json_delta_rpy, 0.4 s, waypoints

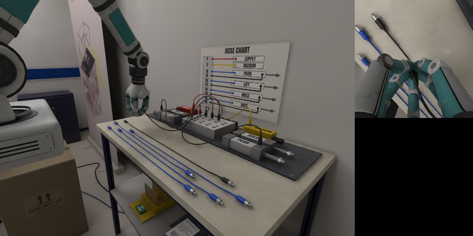R 514 244 76, 1 20 -98, -3 -98 -20, 9, tips 0 -15 144, 11 -4 146, 7 8 145, -8 9 144, -12 -4 147. Base. Camera 130 -552 324, 59 75 -30, 79 -62 -1

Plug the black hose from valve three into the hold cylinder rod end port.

{"arm": {"position": {"x": 22.6, "y": -79.5, "z": 57.9}, "rotation": {"roll": -4.0, "pitch": 0.4, "yaw": 7.5}, "grip": 0.05, "thumb": {"thumb_x": 0.0, "thumb_y": 17.1, "thumb_z": -11.1}, "index": {"index_x": -32.2, "index_y": 11.0, "index_z": -27.1}, "middle": {"middle_x": -19.2, "middle_y": -24.2, "middle_z": -25.1}, "ring": {"ring_x": 17.1, "ring_y": -22.2, "ring_z": -21.2}, "little": {"little_x": 35.0, "little_y": 11.0, "little_z": -30.0}}, "base": {"forward": 0.1, "left": 0.0, "turn_left": 0.0}}
